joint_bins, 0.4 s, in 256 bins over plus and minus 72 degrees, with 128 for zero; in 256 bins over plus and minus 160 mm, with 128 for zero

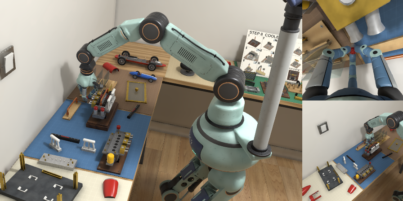R joints 29 52 71 -6 48 -37, 517 -347 36, -2 -15 -99, 98 21 -5, 11, tips 0 -14 146, 12 7 146, -11 7 146. Torso joints 270. Base. Camera 589 962 851, -25 -81 -52, -97 21 14

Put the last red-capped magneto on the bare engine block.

128 126 128 128 129 128 0 128 128 128 128 128 128 128 128 129 128 128 128 128
